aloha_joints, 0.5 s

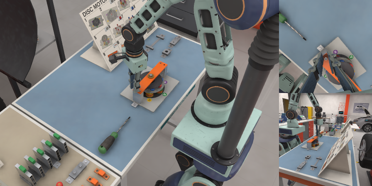R joints -17 12 -16 134 6 34 -67, 359 13 97, 0 0 -100, 90 -45 0, 17. Torso joints 389. Base. Camera -149 731 1039, 37 -55 -75, -82 -57 1
[-0.303, 0.216, -0.281, 2.346, 0.101, 0.593, -1.165, 0.12, 0.389, 0.000, 0.000, 0.000]

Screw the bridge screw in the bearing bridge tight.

[-0.304, 0.216, -0.281, 2.346, 0.101, 0.593, -1.168, 0.01, 0.389, 0.000, 0.000, 0.000]
